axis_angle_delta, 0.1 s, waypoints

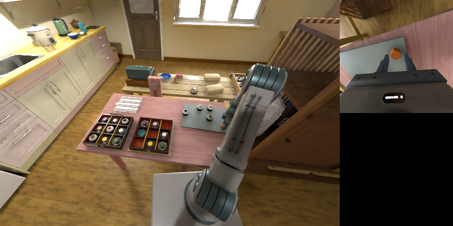R 494 -281 853, 0 0 -100, -93 38 0, 41. Base. Camera 2 146 1570, 66 -4 -75, -5 -100 0

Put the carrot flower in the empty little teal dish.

position: 0.2 -0.2 -1.2; rotation: -0.17 -0.31 -0.93 0.3
